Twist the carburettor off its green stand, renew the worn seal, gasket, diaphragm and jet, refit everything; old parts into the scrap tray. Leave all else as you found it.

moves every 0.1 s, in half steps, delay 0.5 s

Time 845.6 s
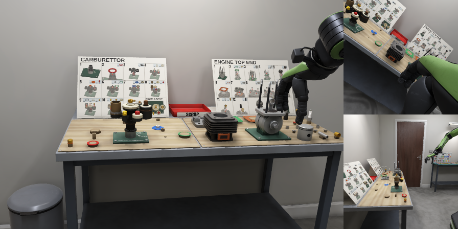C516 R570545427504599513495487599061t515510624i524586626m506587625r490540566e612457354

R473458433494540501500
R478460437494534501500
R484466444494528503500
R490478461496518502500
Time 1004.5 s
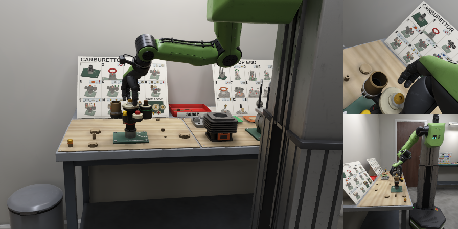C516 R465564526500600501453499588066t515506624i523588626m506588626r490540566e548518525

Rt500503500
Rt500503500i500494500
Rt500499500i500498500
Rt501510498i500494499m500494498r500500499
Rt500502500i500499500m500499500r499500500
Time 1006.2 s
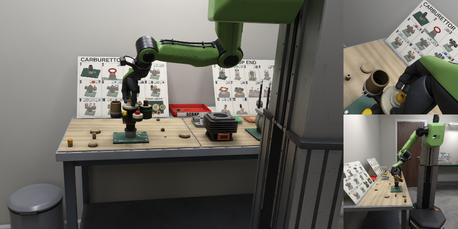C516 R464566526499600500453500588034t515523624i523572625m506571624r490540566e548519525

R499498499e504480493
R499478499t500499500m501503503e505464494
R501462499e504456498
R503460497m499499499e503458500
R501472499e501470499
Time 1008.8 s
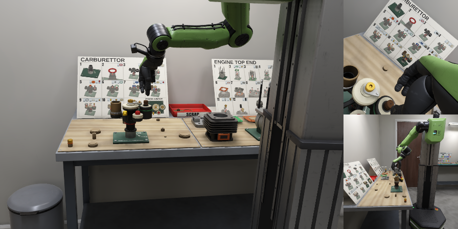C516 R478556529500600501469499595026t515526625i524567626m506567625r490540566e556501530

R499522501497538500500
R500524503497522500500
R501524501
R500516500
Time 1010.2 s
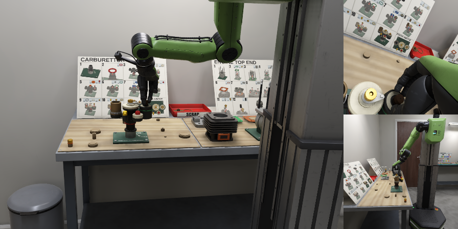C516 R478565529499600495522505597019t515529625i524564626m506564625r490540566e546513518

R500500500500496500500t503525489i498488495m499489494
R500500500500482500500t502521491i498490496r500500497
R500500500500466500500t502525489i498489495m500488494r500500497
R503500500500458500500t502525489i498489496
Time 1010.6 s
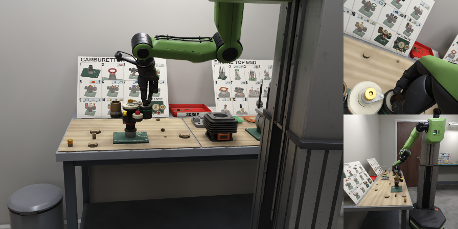C516 R478565529499600495522505597010t515534625i524559626m506560626r490540566e546513518

R500500500501456501500t502526489m500488494r500500497
R499500499501456501500t500525489r500501497
R499500499501458501500t498526489m499489495
R499500499501474501500t497525489i497488495m500490495r500501498
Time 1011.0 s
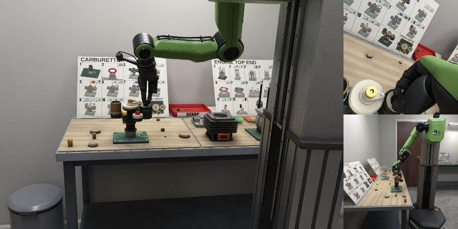C516 R478565529500600495509505599008t516535624i523557625m505559625r490540562e549511519

hold
Rt495524489r500501498
hold
R500500500500496500500
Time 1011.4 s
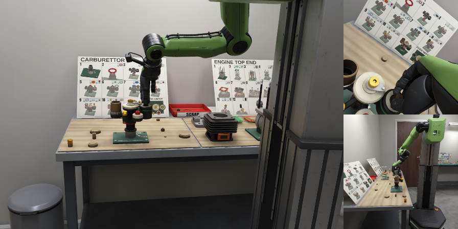C516 R478565529501600496477505597007t520536624i524558625m505558624r490541558e556506524

R500500500501482501500
R501500499501468501500t494524489r500501500
R501500499501476501500
hold
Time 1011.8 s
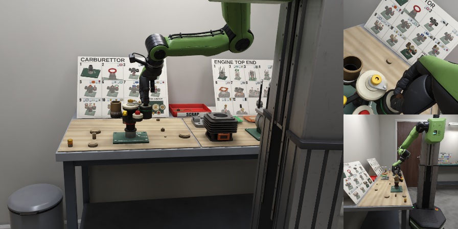C516 R478565529501600496473504596006t519536624i523558625m505557624r490542556e556505525

Rt491524490i498487495m500492496
hold
R500500500500496500500t490523489
R500500500503480500500
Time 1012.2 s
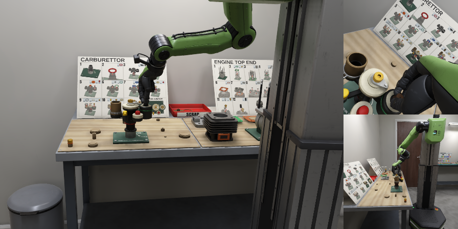C516 R478565529501600497459503591006t520537623i523559625m505557624r490543556e559501528

R500500500503468500500t489522490i499488495
R500500500501476501500
Rt488523489i498487495
hold
Rt487523489i498489496
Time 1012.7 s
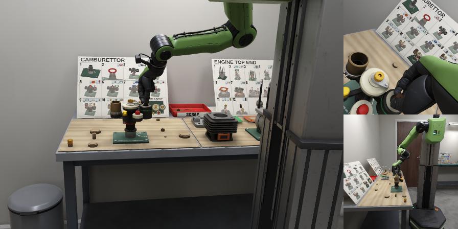C516 R478565529501600498453503588006t520537624i523559625m505557624r490543556e560500529

R500500500500496500500
R500500500501480501500
R500500500503468500500
R500500500501476501500t488522490i497491497
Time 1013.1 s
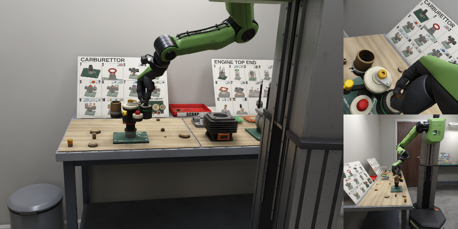C516 R478565528501600498444502583005t520537624i524558625m505557624r490543556e561497531

R501500501500490500500
R500502503t491521490i498494497
R502502504t496520491i499496498m501489495
R503502506500500500500t499515494i499499499m500492497
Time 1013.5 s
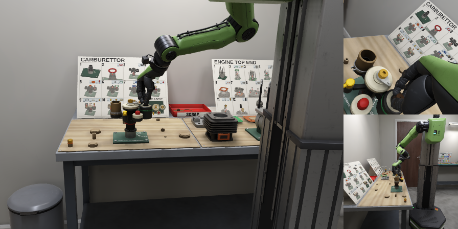C516 R478565528501600499437501577005t519537623i525557624m505558624r490543556e562494534

Rt502505499i500501501m500497499
Rt503499501i500502501m499500500
Rt503498500i500502500m499502500
Rt502498500i500503500m499503500
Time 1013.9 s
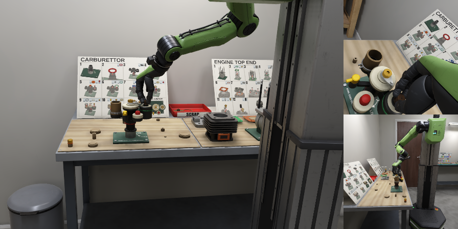C516 R478565528500600500431501572005t508536623i524553623m506561625r490543556e562492535

Rt501497500i500504500m500505500
Rt503494500i500508501r500498504
Rt503495500i500509501m501501500r500497506
Rt503497500m501500500r500497507
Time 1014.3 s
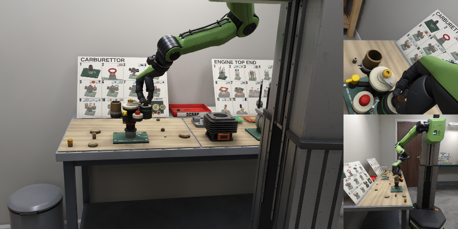C516 R478565528500600500431500572010t509534624i524555624m506562625r490543556e562492535

Ri500502500r500499506
hold
Rt501500500
hold
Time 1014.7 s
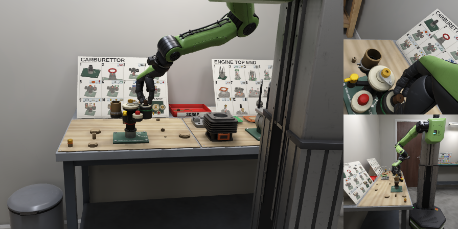C516 R478565529500600500431501572020t512529624i524562625m506566625r490542558e562492535

hold
R499500499499520499500
R499498499497544497500
R497498500496564499500
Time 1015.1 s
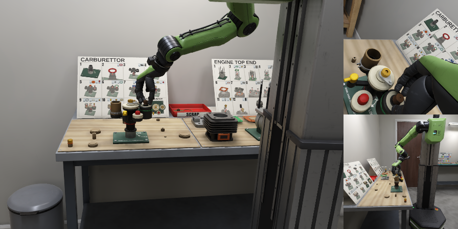C516 R478565529500600500431501572024t514527624i524566625m506566625r490540565e562492535

R499498501496576499500
R500498503496582499500
R499498501497580497500
R500498500500564497500
R500498500501546499500
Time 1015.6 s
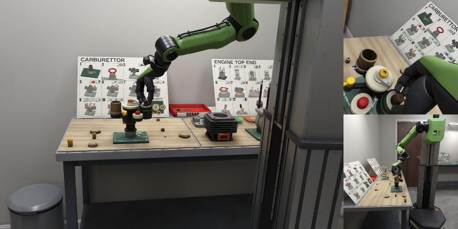C516 R478565528501600498449502586024t515527624i524566625m506566625r490540566e559501529

R501498501501524499500
hold
hold
hold
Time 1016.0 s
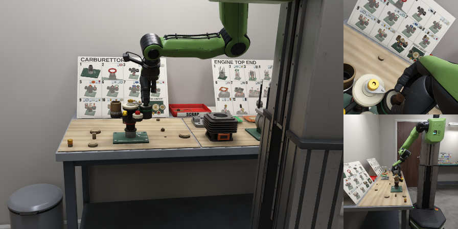C516 R478565528499600494506506600024t515527624i524566625m506566625r490540566e549512519

Rt500503500i500497500m500496500
Rt500509500i500491500m500495500
Ri500496500m500495500
Rt500503500i500495500m500495500
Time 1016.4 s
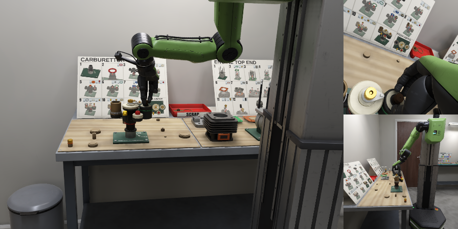C516 R478565528499600495521505598024t515527624i524566625m506566625r490540566e546513518

Rt500499500i499499500m500499500
Rt501510497i499494499m500495498r500500499
Rt502519493i498491497m499492496r500500497
Rt502520493m499491496
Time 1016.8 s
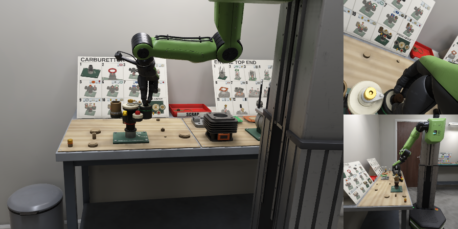C516 R478565529499600495521505598012t515534624i524560625m506562625r490540566e546513518

R500500500500498500500t503520492i498490496m499490495r500500497
R500502500500482500500t503520492r500500497
R500502500499466501500t503521492i498490496
R500502500499458501500t503523491i498489496m500490496r500500497
R500502500501456501500t503526489i498487495m500489495r500501497
R500502500501458501500t503527488m500488495
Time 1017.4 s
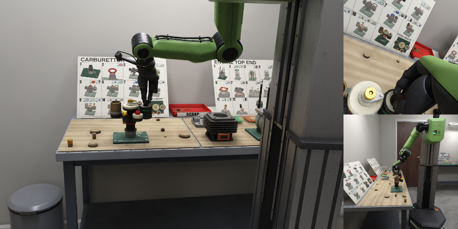C516 R478565529499600495521505598009t514535624i524558625m506560625r490540563e547513518

R500502500501462501500i497487495m500489495r500501498
R500502500500476500500r500501498
R499502501500490500500
R499502501500498500500
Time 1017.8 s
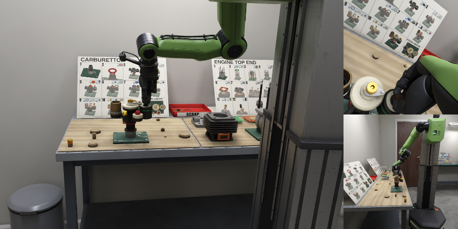C516 R478565529500600495495505600007t515535624i524558625m505558624r490540559e553509522

Rt502527488r500501500
R499502501500496500500t502524489i497488495m500490495
R499502501501472501500t501522491i498489496m500491496
R499504501504446501500t501520492i498490496m500492496
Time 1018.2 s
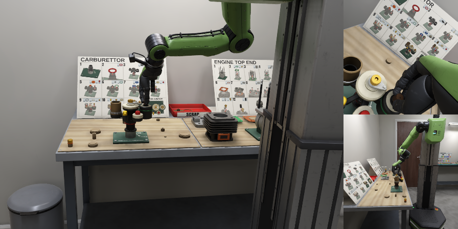C516 R478565528501600496473504596007t515536624i524558625m506558624r490542556e556505525

R500504500504434501500t501519493i498491497m500493497
R500502500504432504500t500518494i498492497
R500504503503432503500t500517494i498492497
R499504501501432501500t500516494m500493497
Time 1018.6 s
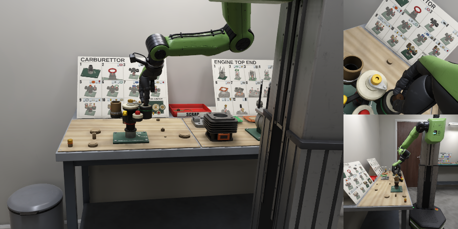C516 R478565529501600496468504595007t515536623i524557625m506558624r490543556e558503527

R499502501500432500500i498493497
R499502501500432500500
R499504501499432499500
R499502501499436499500t501516495i499493498m499494498
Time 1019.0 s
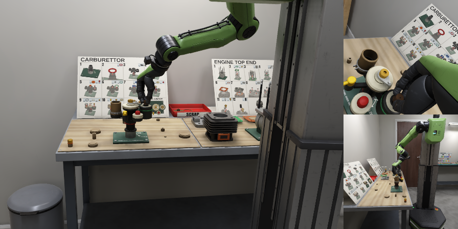C516 R478565529500600500427500569008t515535624i524557625m506559625r490543556e562488538

R499502501500460500500
Rm500494498
Rt501516495i499494498
hold
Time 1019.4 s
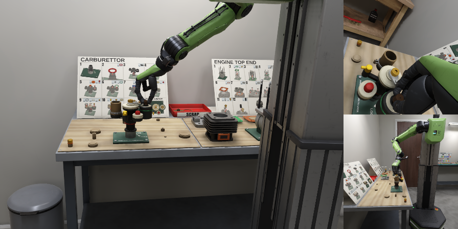C516 R478565529500600501403499524008t514535624i523557625m506559625r490543556e555471549

Rt501512496i499496498m500496498
R497504503t500504499i499499500m500499500
R496504502499502501500t500499500i500501500m500501500
R497504503t500498500i500502500m500503500
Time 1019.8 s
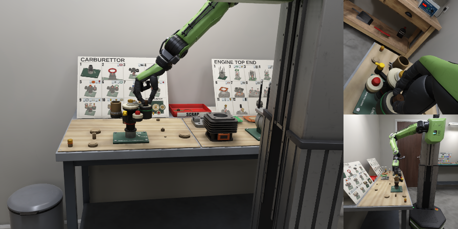C516 R478565529500600501400500500008t514535624i524557625m506558625r490543556e551466551

R497504503500508500500t500498500i500504500m500504500
R497502503500542500500
R500500500500580500500m500502500
R501498499500596500500t500500499
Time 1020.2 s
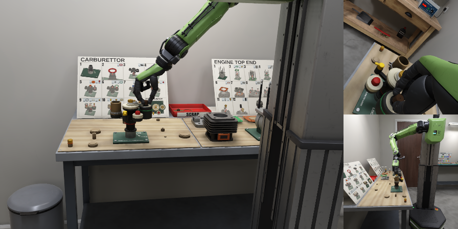C516 R478565529499600500400499501010t514532624i524557625m506558625r490543556e551467551

R500498497500600497500
R499500499497602494500
R496500502494602495500t501500500i500502500m500501500r500498504
R497498503494600497500t501500501i500503500m500501501r500499505
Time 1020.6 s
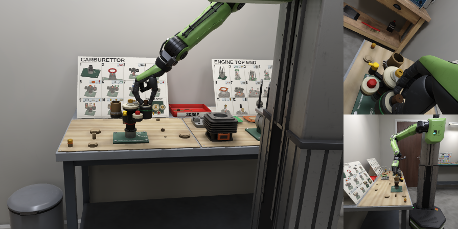C516 R478566529499600500405499531017t514530624i524561625m506562625r490543556e557475546

R500498503494600497500r500499505
R502498504499602499500r500499506
R501498501501596499500t500504500i500497500m500496500r500499505
R500500500503558497500t500505500i500496500m500495500
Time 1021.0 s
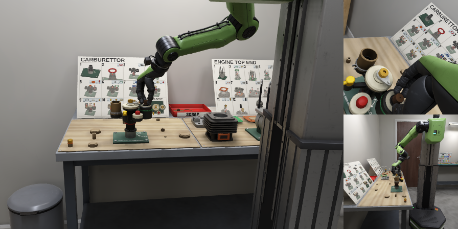C516 R478566529501600497454503588017t514530623i524561625m506563624r490542557e559500529

R499500501t500505500i500496500m500495500
Rt500501500i499500500m500499500
R503498503500492500500t501506498i499499499m500497498r500500499
R500500503499458501500t502512496i499497499m500495497r500500497
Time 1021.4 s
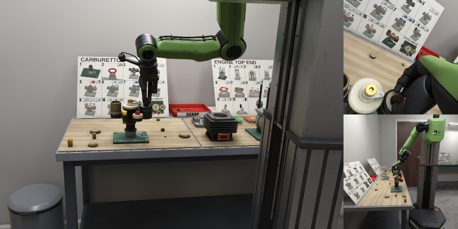C516 R478566529499600495526505596017t515531624i524563625m506563625r490540565e546514517

R499500501499420501500i499496499
R499498501501402501500t501514495i500496499m500496498r500500497
R500500500504398501500t500515495m500495498r500500497
R500500500506398503500t499517494i500496499
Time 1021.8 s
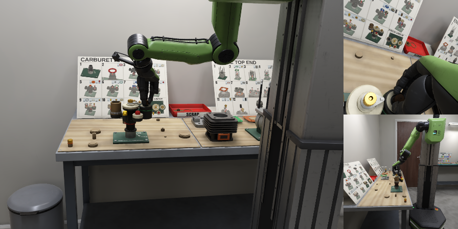C516 R478566529499600496532504595013t515532625i523560625m506559625r490540566e544514516

R500500500507398504500t498517494i499497499r500500497
R500500500504396504500
R499500501502396504500t497517494r500501497
R497500503499398501500t497516494
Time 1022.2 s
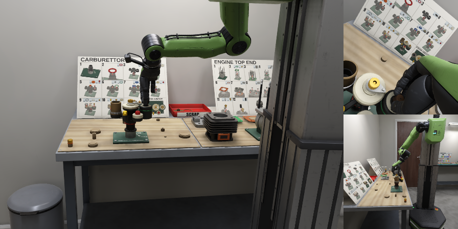C516 R478566529502600497467504594010t518533624i523557624m506558624r490540562e557504526

R497500503500406500500t497512496m500497498
R497500503500440500500t499504499i500499500m500499500r500499501
Rt500499500i500501500m500501500
R499498501t500498500i500502500m500502500
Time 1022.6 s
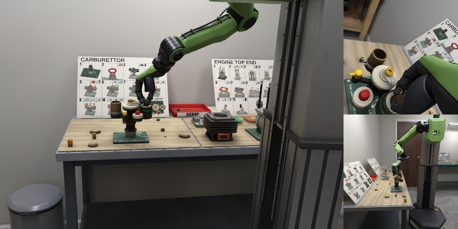C516 R478566529499600501410499544009t518534624i523558624m506558624r490541558e560481543

R499500501500508500500t499498500i500503500m500503500
R497502500500542500500
R499500499500578500500i500501500
R501498499500596500500m500501500
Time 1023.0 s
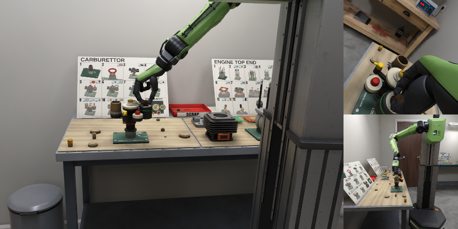C516 R478566529499600500400499501011t518532624i523558625m507558624r490540558e552467551

R500498497499600499500
R499500499496600496500
R497500500494600495500t499500500i500501501m500502501r500500503
R497498503494600495500i500502501r500500505
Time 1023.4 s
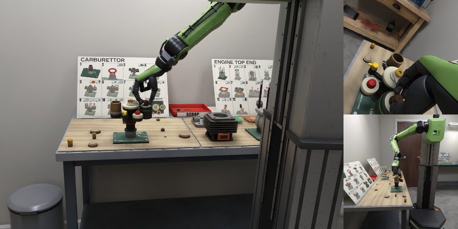C516 R478566529499600500405499532017t517529625i523561625m507561624r490540558e558475546

R499498504494602497500t498500500i500502501r500500505
R502498504499602499500m500501500r500500504
R501498501501592499500t499505500i501496500m500496500r500500503
R501500501504556498500i501495500m500495500
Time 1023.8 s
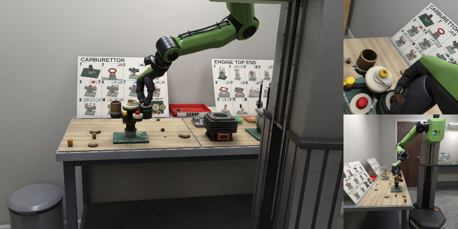C516 R478566529501600497453503588017t517530624i523561625m507562625r490540559e559500529

R500500503t500505500m500495500
R501500501501502499500t500504499i499499499m500499499
R501500501499492499500t501510496i499497498m499497497r500500498
R500500503499458499500t501515495i499495498m499495497r500500497
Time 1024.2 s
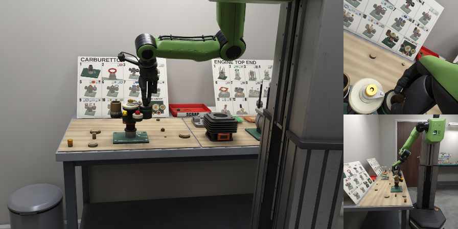C516 R478566529499600495526505596017t515531624i523562626m507563625r490540565e546514517

R500500503499420501500t501512496i499496499m500496498
R501498501501402501500t501514496i499496499m500496499r500500497
R501498501504398501500t500516494m500496498r500500497
R500500500507398504500t498516494i499496498
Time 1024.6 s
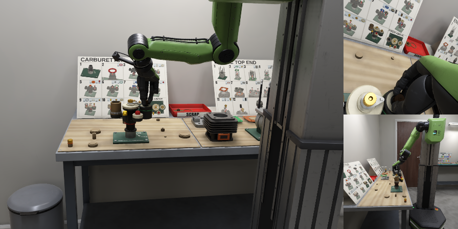C516 R478566529499600496532505595011t516533624i523558625m506560625r490540565e544515516

R500500500507396504500t496516494m500497499r500500497
R501500501504396504500m500498499
R501500501502396504500t495515494i500497499r500501497
R500500503500398500500t495516494
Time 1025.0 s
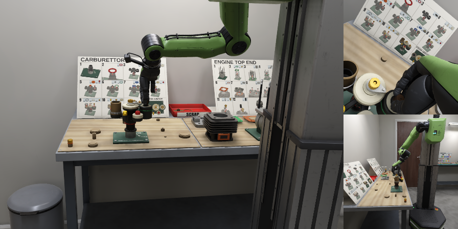C516 R478565529502600497467504594009t519533624i523556625m506558624r490540561e557504526

R497500503500404500500t496511496i500497499
R497500503500440500500t499503499i499499500m500499500r500500501
Rt500499500i499501500m500501500r500499501
Rt500498500i500502500m500502500r500499501
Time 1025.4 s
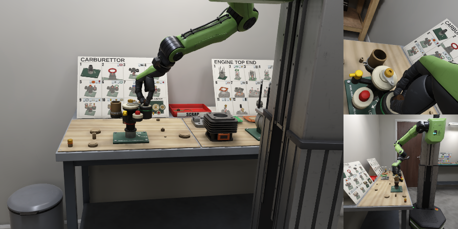C516 R478566529499600501407499536008t519535624i523557624m506559624r490541558e560481543

R497500503500506500500t499498500i500503500m500503500
R499500501500540500500t499499500
R500500500500578500500
R501498499500596500500
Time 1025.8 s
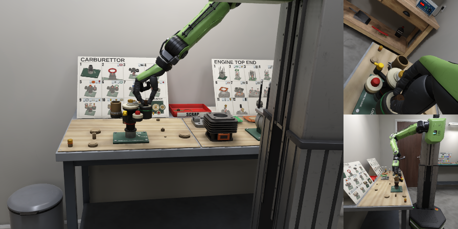C516 R478566529499600500400499502010t519533624i523557624m506559624r490541558e552467551

R500498497499600499500
R497500497496600496500
R494500500494600495500i500501500r500500502
R497498503493600496500t499500500m500501500r500500503
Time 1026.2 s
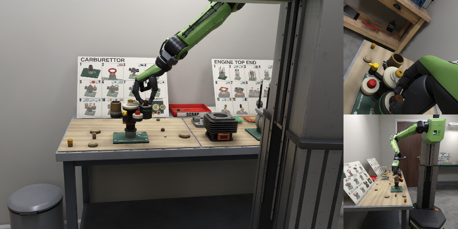C516 R478566529499600501405499532016t519530624i523560624m506562624r490540558e557475546

R500498503494602497500t498499500i501502501m500502501r500500505
R502498504499602499500t497499500i501503501r500500505
R503498503503594500500r500500504
R501498501503558500500
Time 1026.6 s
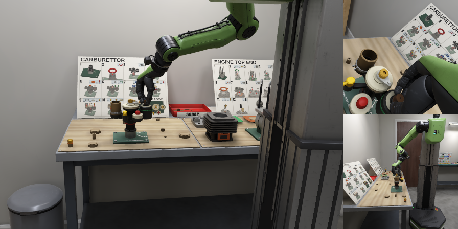C516 R478566529501600498453503588015t519531624i523560624m506562624r490540559e559500529

R500500503501520499500t499500500m500501500r500500501
Rr500500501
hold
Rt500504500i500495500m500496500
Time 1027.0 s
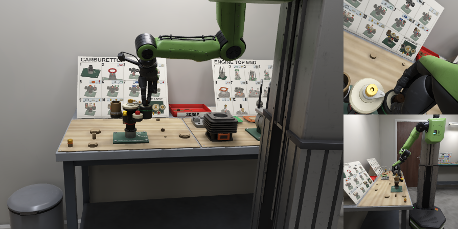C516 R478566529498600495526505596018t516530624i524563625m506563625r490540564e546514517

R501498499
R501498499500498500500t500504500i500495500m500496500
R503498500t500501500i500499500m500501500
R501498501500492500500t500506498i499498499m500499499r500500499
